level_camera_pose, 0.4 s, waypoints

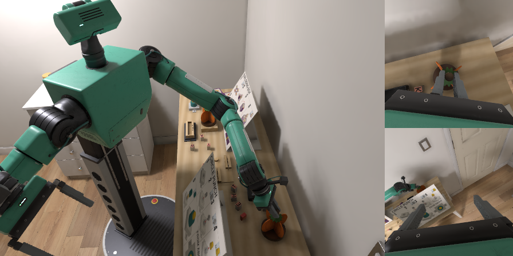R -288 485 290, 73 67 -14, -32 15 -94, 110. L 250 903 575, 47 86 -22, -43 0 -90, 19. Base. Camera 1034, -5 63 78, 100 8 0
R428621322573567486468515406110 L562726394547586478457500410019 B500500500

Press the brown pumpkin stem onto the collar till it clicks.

L562728394547586478457500410000
